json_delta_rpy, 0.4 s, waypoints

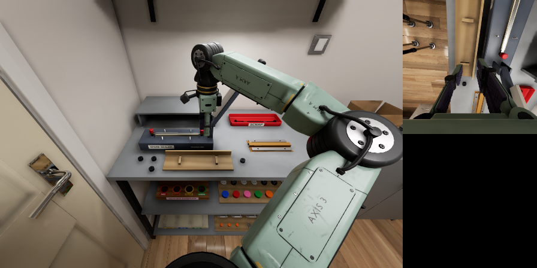R 693 -13 178, 1 0 -100, 100 9 1, 31. Base. Head 0 38. Camera 242 1 509, 78 1 -62, 1 -100 0

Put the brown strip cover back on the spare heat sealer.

{"arm": {"position": {"x": -114.8, "y": -25.0, "z": -1.1}, "rotation": {"roll": 0.3, "pitch": 0.8, "yaw": -0.8}}, "base": {"forward": 0.1, "left": 0.0, "turn_left": 0.0}}
